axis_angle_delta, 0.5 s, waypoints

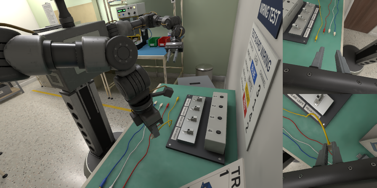R 599 -184 939, 11 16 -98, 85 -52 1, 12. L 438 353 985, 8 -78 -62, -100 -10 0, 30. Base. Camera 799 -474 1309, -53 67 -52, 83 53 -15

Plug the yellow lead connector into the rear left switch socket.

right position: 2.4 10.1 1.0; rotation: 0.49 -0.54 -0.69 47.3; gripper: 0.0
left position: -0.1 0.0 0.1; rotation: 0.24 0.15 -0.96 0.5
